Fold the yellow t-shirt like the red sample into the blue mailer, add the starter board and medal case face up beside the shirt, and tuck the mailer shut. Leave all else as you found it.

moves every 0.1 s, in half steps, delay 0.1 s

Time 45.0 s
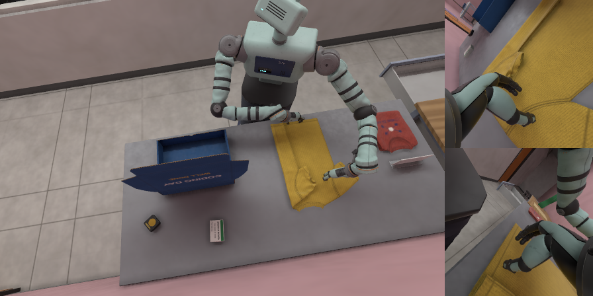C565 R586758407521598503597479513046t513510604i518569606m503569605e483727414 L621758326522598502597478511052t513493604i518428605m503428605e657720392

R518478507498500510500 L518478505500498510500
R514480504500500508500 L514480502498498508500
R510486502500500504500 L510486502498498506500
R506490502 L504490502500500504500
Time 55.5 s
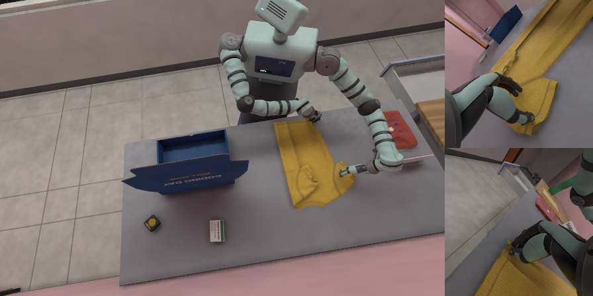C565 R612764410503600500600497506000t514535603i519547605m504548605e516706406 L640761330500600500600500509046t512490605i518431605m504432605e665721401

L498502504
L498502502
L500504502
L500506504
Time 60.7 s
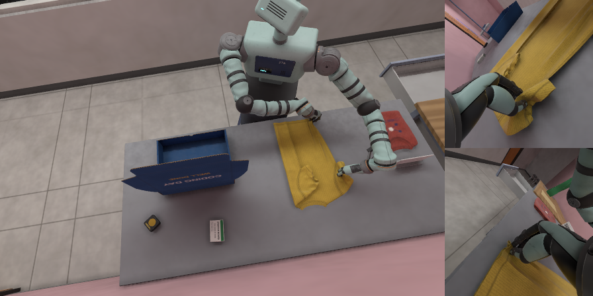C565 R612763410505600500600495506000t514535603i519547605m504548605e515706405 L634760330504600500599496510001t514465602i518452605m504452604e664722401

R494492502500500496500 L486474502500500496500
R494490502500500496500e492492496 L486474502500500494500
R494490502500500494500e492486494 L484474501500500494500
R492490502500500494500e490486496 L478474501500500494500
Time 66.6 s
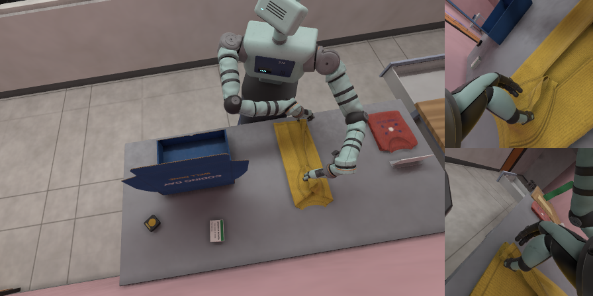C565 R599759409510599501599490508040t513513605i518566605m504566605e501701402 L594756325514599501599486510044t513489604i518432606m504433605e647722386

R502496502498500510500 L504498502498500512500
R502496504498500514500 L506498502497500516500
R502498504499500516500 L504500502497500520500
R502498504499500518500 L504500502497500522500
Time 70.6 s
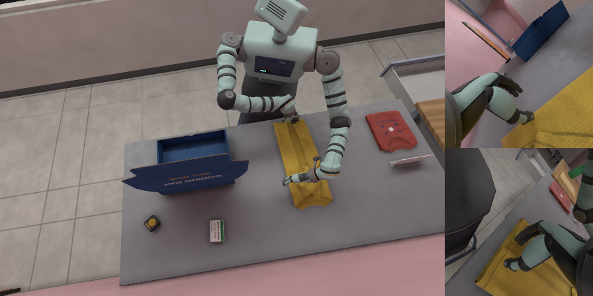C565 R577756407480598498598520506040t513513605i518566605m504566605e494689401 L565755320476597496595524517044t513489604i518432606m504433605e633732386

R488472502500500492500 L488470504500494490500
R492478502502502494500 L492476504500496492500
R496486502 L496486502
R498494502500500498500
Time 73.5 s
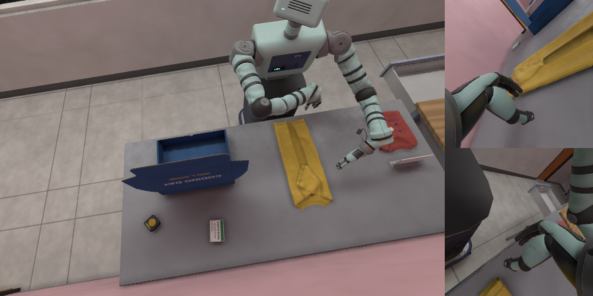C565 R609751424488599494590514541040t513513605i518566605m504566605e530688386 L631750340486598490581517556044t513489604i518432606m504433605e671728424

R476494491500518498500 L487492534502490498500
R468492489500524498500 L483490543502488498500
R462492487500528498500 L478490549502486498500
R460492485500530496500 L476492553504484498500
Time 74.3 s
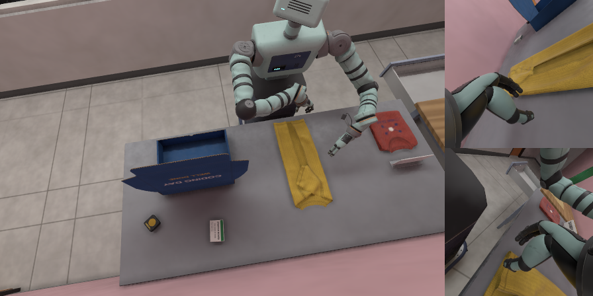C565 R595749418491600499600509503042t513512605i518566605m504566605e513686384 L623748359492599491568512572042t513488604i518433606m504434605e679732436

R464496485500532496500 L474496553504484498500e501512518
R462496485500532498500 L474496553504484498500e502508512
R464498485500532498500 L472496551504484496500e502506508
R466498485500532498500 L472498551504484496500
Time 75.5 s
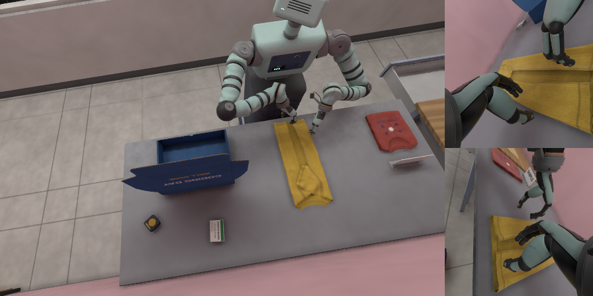C565 R574751407498600502575503434042t513512605i518566605m504566605e493691387 L604750393499600497539504592042t513488604i518433606m504434605e676739441

R474510489496530498500 L471516543504488498500e458536507
R474514489498530500500 L471516539502490500500e390600568
R476516489498528500500 L481518533504488498500e358616607
R478516491498526498500 L491522528504488498500e397568589
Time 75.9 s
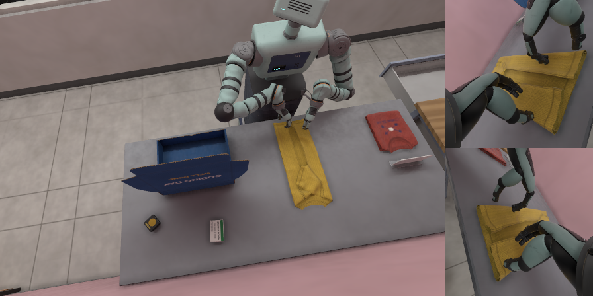C565 R569754404499600501559501419042t513512605i518566605m504566605e491695388 L598754401499600499530501595042t513488604i518433606m504434605e663751447

R484522493498522500500 L493524520500490498500e460526551
R490528494500516502500 L498524512e499506526
R496520496500508500500 L500514506500498498500e508500510
hold
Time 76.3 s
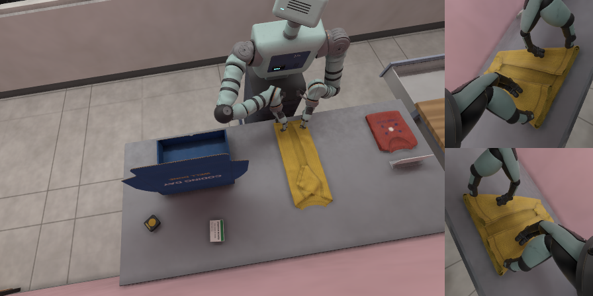C565 R566759402500600500546500411042t513512605i518566605m504566605e490700389 L597759405500600500525500597042t513488604i518433606m504434605e650761461

L500498502500500500500
hold
hold
L500498502
R502498500
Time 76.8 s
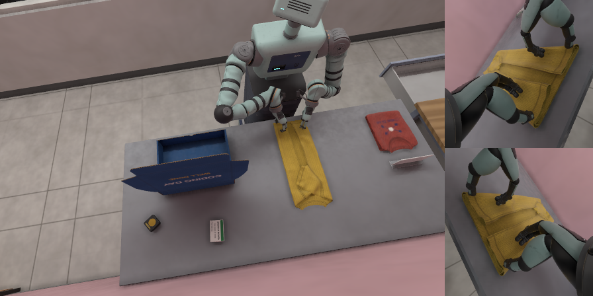C565 R565760402500600500546500411042t513512605i518566605m504566605e489701390 L597760405500600500524500597042t513488604i518433606m504434605e651760461

R502498500
R502498500
hold
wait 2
Le523488479
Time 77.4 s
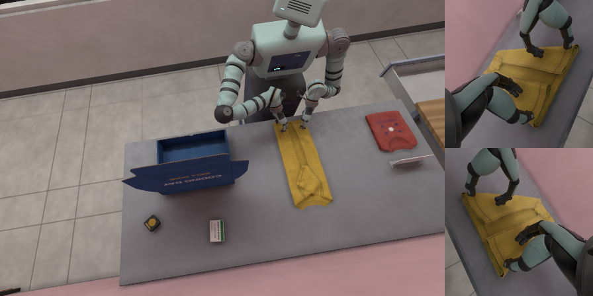C565 R566760402500600500546500411042t513512605i518566605m504566605e490701389 L597760405500600500524500597042t513488604i518433606m504434605e651760461

Le552472456
Le562460444
Le560454440
Le541464457
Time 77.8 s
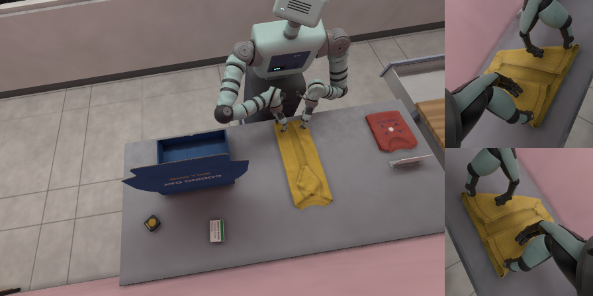C565 R566760402500600500546500411042t513512605i518566605m504566605e490701389 L597760405500600500524500597042t513488604i518433606m504434605e659755454

hold
hold
hold
hold
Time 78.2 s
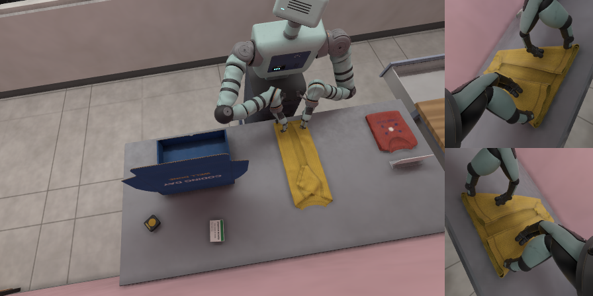C565 R566760402500600500546500411042t513512605i518566605m504566605e490701389 L597760405500600500524500597042t513488604i518433606m504434605e665751449

R502504504 L500506502496500502500
R502512504 L500512502492500502500
R500514504 L500514502
R500514504 L500514502
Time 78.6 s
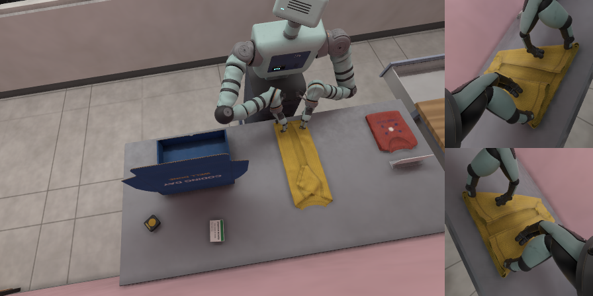C565 R566762402500600500546500411042t513512605i518566605m504566605e490702390 L597761405500600497524503597042t513488604i518433606m504434605e666751450

R500510502 L500510502
R500506502 L500506502
R500504502 L500504502
R500504502 L500504500
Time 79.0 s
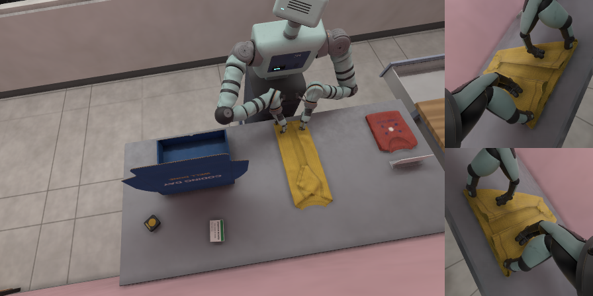C565 R566764402500600500546500411042t513512605i518566605m504566605e490704390 L597764405500600497524503597042t512488604i518433606m504434605e668750451

Ri500501500
hold
R500502500m499500500
Lm500499500
L500502502
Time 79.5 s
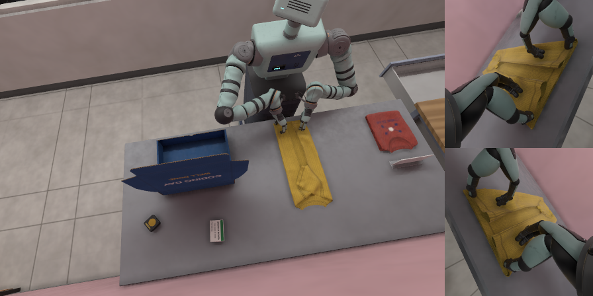C565 R566764402500600500546500411042t513512605i518566605m503566605e490704390 L597764405499600497524503597042t512488604i518433606m504433605e668750451

Rt500501500 Lt500498501i500502500m500501500
Rt500507500i500496500m500498500 Lt501494500i500504500m500503500
Rt501513498i500492499m501496499 Lt501488499i500509499m500505499
Rt501518497i500489499m501494499 Lt501482497i500512498m500506499
Rt501516497i500490498m500494499 Lt501483497i500510498m500506499
Rt501511498i500492499m500494500 L498500500i500507499m500506500
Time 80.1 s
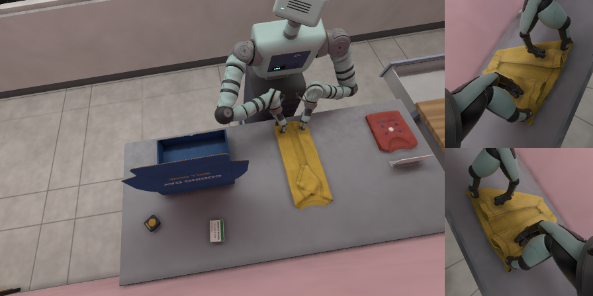C565 R566765402500600500546500411028t513521603i517561605m504563604e490704390 L597764405499600497524503597029t513480604i518441605m504438605e668750451

R500500502t500503500i500495499 L498500500t500497500i500503500
Rt500498501i500498500 Lt500502501i500501500
Lt500503501m500502500
Rt500496502i500500501 Lt500504501i500499500
R500500502502500502500t499495502i500501501m500501501 Lt500505501i500498501m500500501
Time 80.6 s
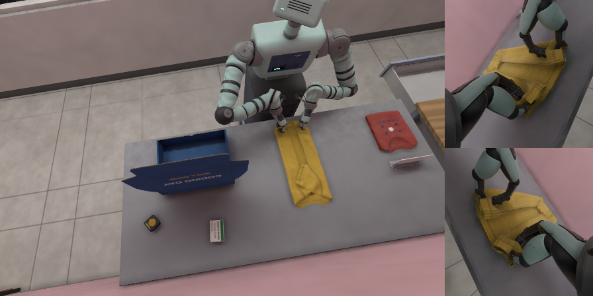C565 R566765402500600500546499411015t513529602i518555604m504557604e490705390 L597765405499600497524504597015t513471603i518446604m504443605e668750451

Rt499492502i500504501m500502501 L498500502t499508501i500495501m500498500
Rt499491501i500505501m500503501 Lt499509502i500494501m500496500
R500502502t500491501i500505501m500504501 Lt499509502i500494501m500496500
Rt500492501i500505501 Lt500508502
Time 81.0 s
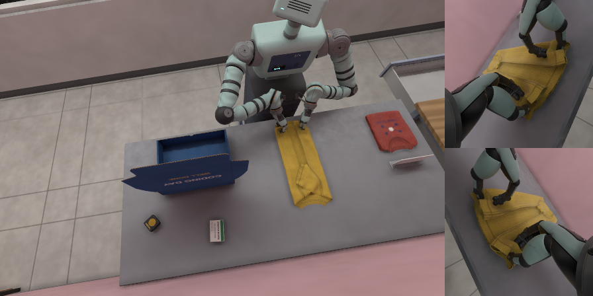C565 R566764402499600500546500411021t513524604i517557605m504558605e490704390 L597765405499600496524504597021t513476603i518443605m504442605e668750451

Rt500493500 Lt500508501i500496500
R500502502t500494500i500505500m500503500 Lt500508501m500499501
Rt500497500i501502500m500501500 Lt500505501i500499500
Rt500504500i500497500m500499500 Lt501499500i500501500
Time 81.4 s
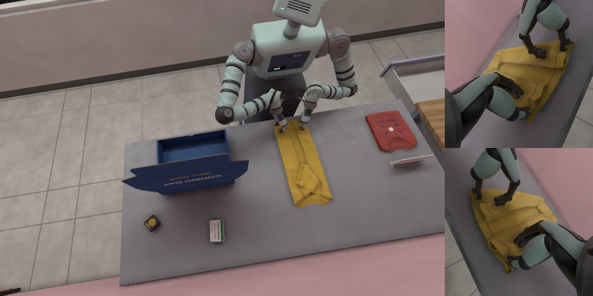C565 R566764402499600500546500411029t513518604i517560605m504560605e490704390 L596764405499600497524503597029t512480604i518438605m504439605e667750451

R502502500t501511499i500492499m500497500 L498500500t501492498i500506499m500502499
Rt501517497i500489498m500495499 Lt502486496i500509498m500504498
R500502502t502516496i500490497m500495499 Lt502485496i500510498m500505498
Rt501509498i500494499
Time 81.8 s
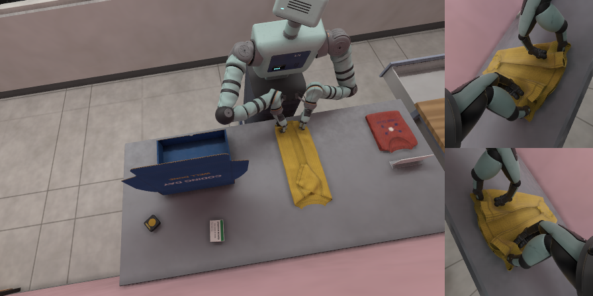C565 R567765402499600500546500411018t513525603i518554605m504558604e491704390 L596765404499600497524503597020t513474603i518443604m504440605e667751451

Rt500501500i500498500 Lt500495499m500503500
Rt500498501i500500501m500500501
R500500502t499496501i500501500m500501501 Li500502500m500502500
Rt499492502i500503501m500500501 Lt500497500i500503500m500502500
R502500502t499492502i500504501m500500501 L498500500t500495499i499505499m500503500
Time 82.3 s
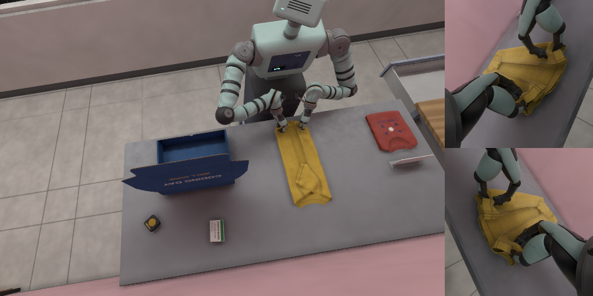C565 R567765402499600500546500411009t513531602i518551604m504555604e491704390 L596765404499600497524503597007t514466601i518448604m504445604e667750451

Rt499496502i500502501m500499501 Lt500494499i499505499m500504500
Rt500501500m500501500 L498498500t500493498i500506498
R502502502t501508498i500496499m500498499 L498498500m500504499
Rt502514496i500491498m500496499 Li500506498
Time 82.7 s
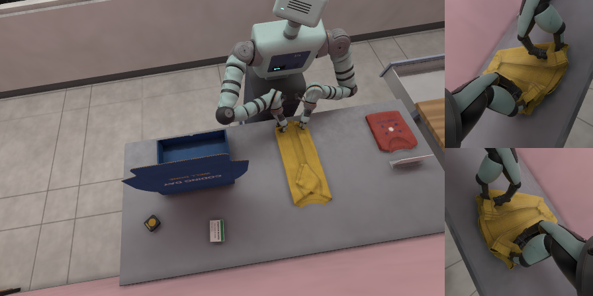C565 R567765402499600500546500411014t513526604i518553605m504554605e491704390 L596765404499600497524504597004t514465602i517449604m504447604e667751451

Rt502514496i500491497m500496499 Lt500496499i500505499m500502500
R500500502 Lt500495499
R500500502t501509497i499493498m500497500 Lt500493497i500506498m500503499
L498500500t500492497i499507498
R502500500 Lt500491497m500504499
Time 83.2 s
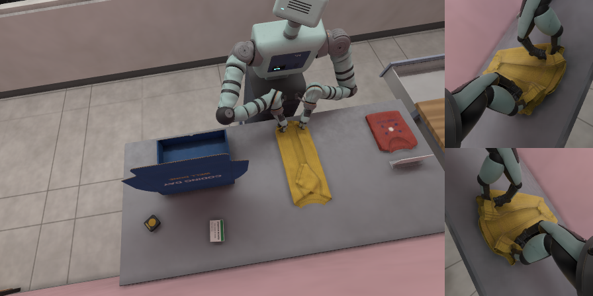C565 R567765401499600500546500411004t514533602i518549604m504552604e491704390 L596765404499600497524503597003t514464602i518450604m504449604e667751451

Rt501510496i500492497m500496499 L498498500
Rt501511496 Li500508497
L498500500
Lt501490496m500504499
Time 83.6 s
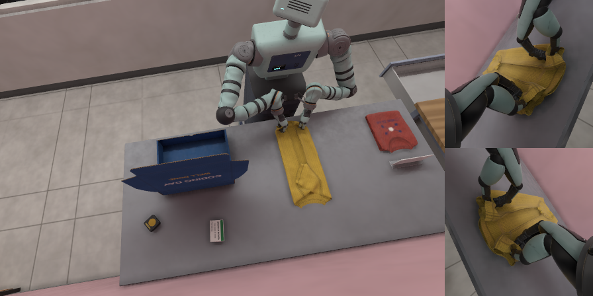C565 R568765401499600500546500411003t513533603i518548604m503550604e491704390 L596765404499600497524503597002t514464602i517450604m504450604e666751450

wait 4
R500498502 L500498502
R500496502 L500494500
R500492500m500496499 L500490500
R500486498i499492497 L500486498i499508497
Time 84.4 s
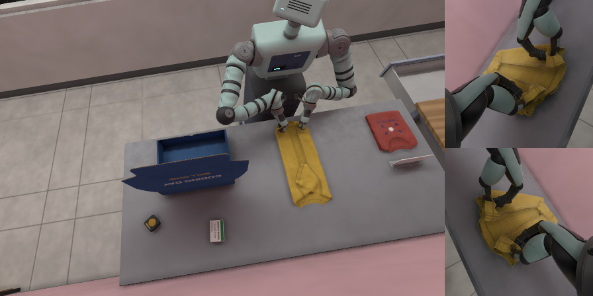C565 R568764401499600500546501411003t513533603i518548604m503550604e491704390 L596764403500600497524503597001t514464603i518451604m503451605e666751450

R500482494 L500482496
R500478492498500498500 L500478494
R500476492 L500476492
R502474490t501512496 L500474490
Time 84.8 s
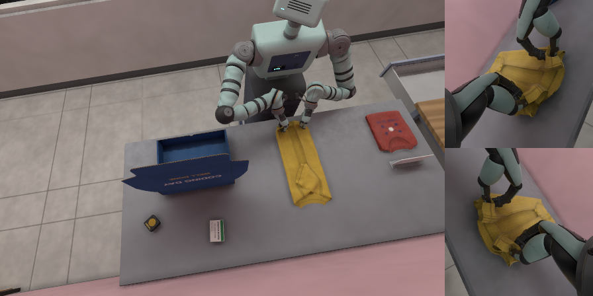C565 R568761399500600500546500411003t513533603i517548604m503549605e491702389 L596760402499600497524503597001t514464603i517451604m503451605e665751449

R503472484500502500500e500468494 L500470486500498500500
R501468480i500491497 L503468482
R501464476498502500500 L503466478
R503462474m500496498 L503462474
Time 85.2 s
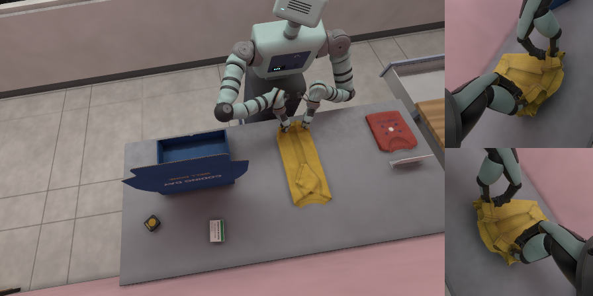C565 R568754395500600500545499411003t513534603i517549605m503549605e490695388 L596754398499600497524503597001t514464603i517451604m503451605e662751444

R503462470t501512495 L503460468498498500500
R503462468498502500500 L503460466
R503460466 L503460464500498500500
R503460462498502498500 L505460464500498500500
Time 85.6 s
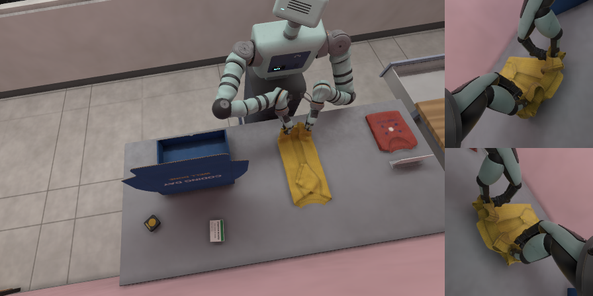C565 R569747388500600498544498410002t513534603i517548605m503549604e489688388 L597746391499600497523503597001t514464603i517451604m503451605e659748437

R505458460 L505458460
R503458458498502500500 L505458458500498500500
R503460458 L505460458
R505464462498500498500 L505464462498498500500
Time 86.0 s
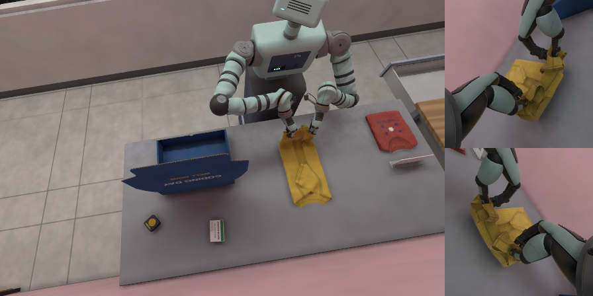C565 R570738379501600498543497410002t513534603i517549605m503549604e487682389 L598738381499600497521503598001t514464603i517451604m503451605e658742427

R503470470 L503470470e491484478
R501478478498502500500 L503476480e490490486
R502488490 L502486490
R502494498
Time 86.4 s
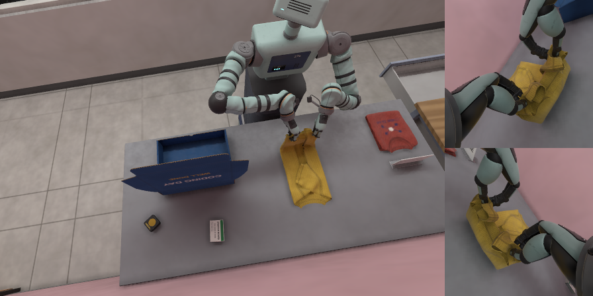C565 R570733372501600497542497409002t513534603i517549605m503549604e486679389 L599733375499600497521503598001t514464603i517451604m503451605e657737422

hold
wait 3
L500498504
L502498504
hold
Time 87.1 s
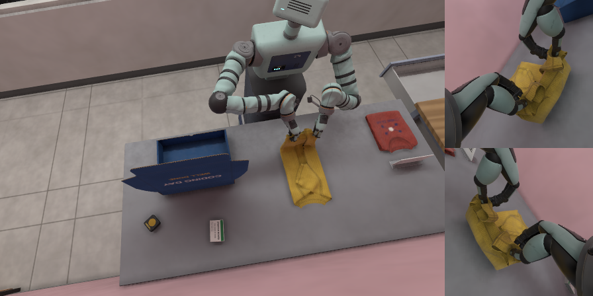C565 R571733372501600497542496409002t513534603i517549605m503549604e486679389 L599733375499600496521504598001t514464603i517451604m503451605e657737422

hold
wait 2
R500490492 L500490492
R503482482 L503482480500498500500
R503476470 L503474470
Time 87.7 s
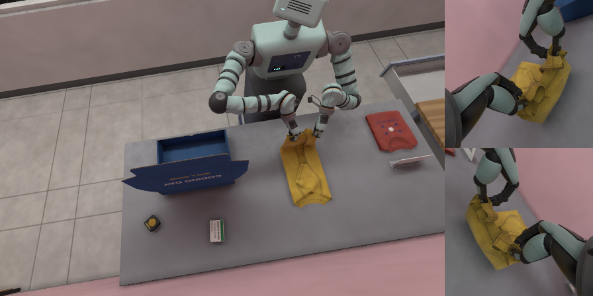C565 R571732371501600497542496409002t513534603i517549605m503549604e486678389 L599732374499600496521504598001t514464603i517451604m503451605e657737422

R503472460500502500500 L505470460500498500500
R506470452500504500500 L506470452500498500500
R506472448 L506472448500498500500e481482477
R506478446498502500500 L508478446498496500500e479486481
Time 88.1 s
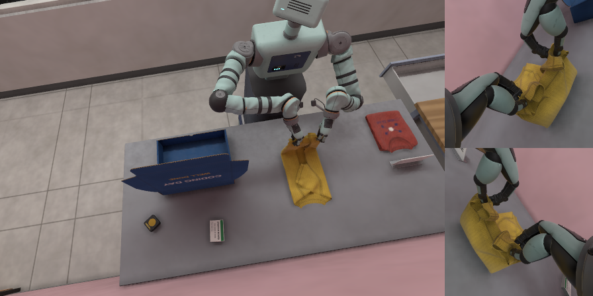C565 R572727362501600497541497409002t513534603i517549605m503549604e487676389 L601727365499600497519503598001t514464603i517451604m503451605e655731416

R504486446498504500500 L508486446e483488483
R506494446 L508494448498498500500e484490487
R506502446498502498500 L508502446498498500500
R506510446 L506508446496498500500
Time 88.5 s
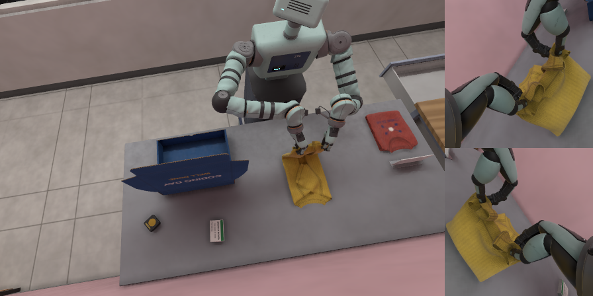C565 R573724350501600497539497408002t513534603i517549605m503549604e490676388 L602725353499600497517503598001t514464603i517451604m503451605e651728412

R506516446 L506516446
R506520446496502500500 L508520446
R506524448 L508522448496498500500
R506524450 L508524452
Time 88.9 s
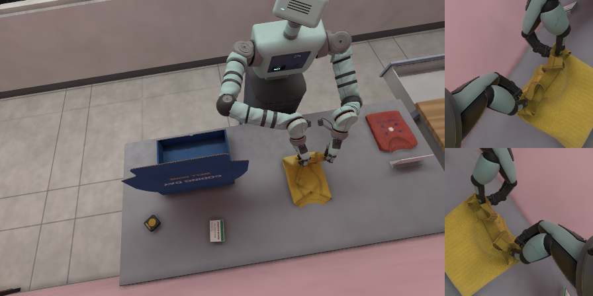C565 R575728337501600496538496408002t513534603i517549605m503549604e495681387 L604728340500600497516503599001t514464603i517451604m503451605e649726410

R506526452496502498500 L508526452
R506530454 L506528454496498502500
R504532454 L506532454
R503534456496502500500 L505536456
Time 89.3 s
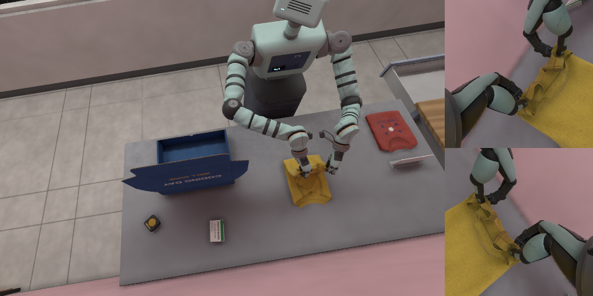C565 R576735326502600495537495407002t513534603i517549605m503549604e500686385 L605734329499600496515504599001t514464603i517451604m503451605e647724409

R503536460 L505536460496498500500
R503534464 L505534464
R503534468496502498500 L505532468
R503530472 L503530474496500500500
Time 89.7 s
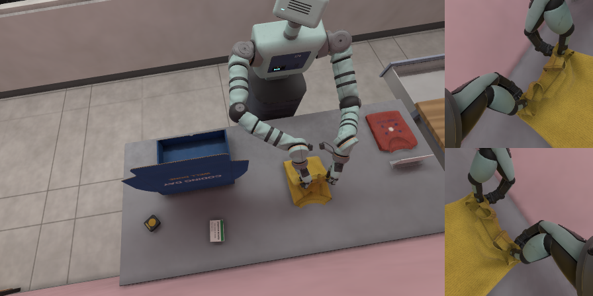C565 R577743316502600494537494407002t513534603i518549605m503549604e507692385 L607743319499600495514506599001t514464603i517451604m503451605e645722407

R503528476 L501530476
R503528480 L503528478496500500500
R503526482 L503524482
R502522486496500500500 L502522486
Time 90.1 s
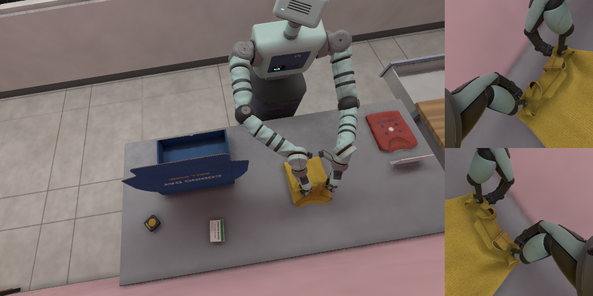C565 R578750310503600493536493407002t513534603i518549605m503549604e514697385 L607750313499600493514507599001t514464603i517451604m503451605e642721406

R500518490 L500518490
R500512494 L500512494498500500500
R500506498 L500508498
R500502502 L500502500
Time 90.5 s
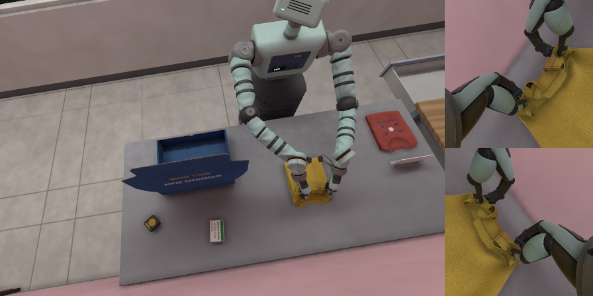C565 R578755307503600492536492407002t513534603i518549605m503549604e518700386 L608755310499600492514508599001t514464603i517451604m503451605e639720405

hold
L500496504
hold
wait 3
R498496506
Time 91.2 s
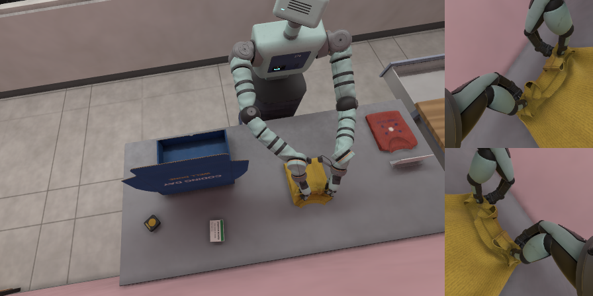C565 R578756306503600492536491407002t513534603i518549605m503549604e519700386 L608756309499600492514508599001t514464603i517451604m503451605e639720405

hold
hold
hold
R498496506 L500496506
R498496510 L500496508
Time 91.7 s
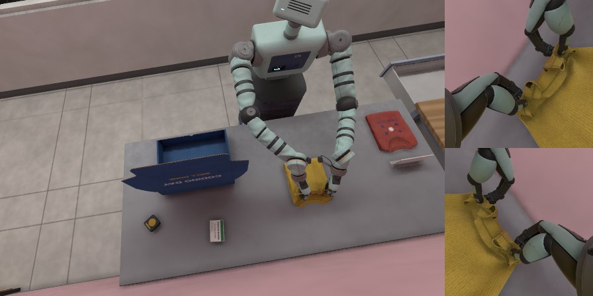C565 R578755306503600492536491407002t513534603i518549605m503549604e519700386 L608755309499600492514508599001t514464603i517451604m503451605e639720405

R498498512502500500500 L500498510502500500500
R498498512504500502500 L500500512504500500500
R498500514504500502500 L500500514504500500500
R497500516504500500500e500496498 L500500514504500500500
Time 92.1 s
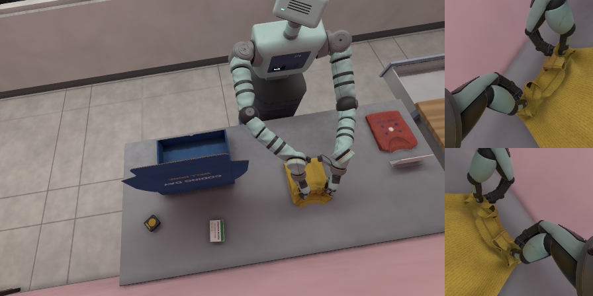C565 R578756308502600493536493407002t513534603i518549605m503549604e517700386 L608756311499600493514507599001t514464603i517451604m503451605e640721405

R496502514504500502500 L500502514504500498500
R496502514506500502500 L500504514506500498500
R498504514506500502500 L500504512506500498500
R498504510504500502500 L498502510506500500500
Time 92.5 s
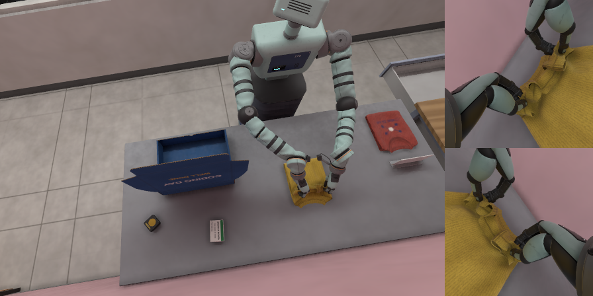C565 R577757310501600497536497407002t513534603i518549605m503549604e516699386 L608757313500600497514503599001t514464603i517451604m503451605e640722406

R498502510504500502500 L498502510504500500500
R498500508 L500500508
hold
L500498504
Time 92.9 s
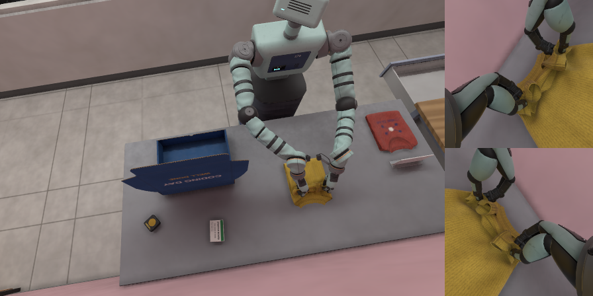C565 R577758312500600499536500407002t513534603i518549605m503549604e516700386 L607758315500600500514500599001t514464603i517451604m503451605e640722406

hold
hold
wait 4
R498494504498500498500t501509496i500493497m501498499 L500494504498500500500t501493497i500506498m500501499
R498492506494500498500t500498500i500502500m500505501 L502492504494498500500t500505500i500497500m500494500
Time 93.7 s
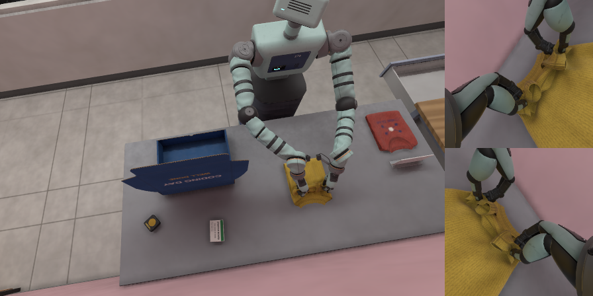C565 R577758312500600499536500407002t513534603i518549605m503549604e517700386 L607758315500600500514500599001t514464603i517451604m503451605e640722406

R498492506492500498500t500484501i500513501m500513501 L502492504492498502500t499518502i500487501m500486501
R498492504492500498500t500480502i500517501m500514501 L500490504492498502500t499522502i500484501m500486501
R498492504494502496500t500481501i500515500m500512500 L500492504492498500500t499519502i500486501m500489501
R500492506494502496500t500490500i500507500 L500492504494500500500t500510500i500493500
